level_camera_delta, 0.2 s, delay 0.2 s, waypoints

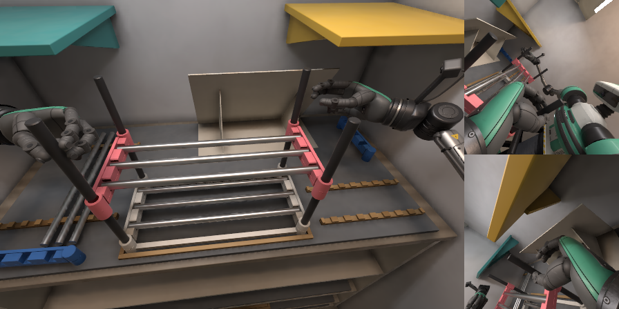R 202 230 428, -99 3 -10, -10 1 99, 28, tips 15 25 124, 24 68 126, 6 68 125, -10 40 66, -21 40 59. L -229 188 203, 59 -2 -81, -81 -5 -59, 11, tips 16 -33 124, 24 -58 126, 6 -59 124, -10 -42 56, -22 -41 51. Base. Head -6 40. Camera 505, 0 69 72, 100 -1 0

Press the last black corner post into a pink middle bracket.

R500500500500500500501t501499500i500500500m500500500r500500499l500500500 L500507501500500500489t503483494i498510497m500507497r500501501l501501501 B500500500 E501500
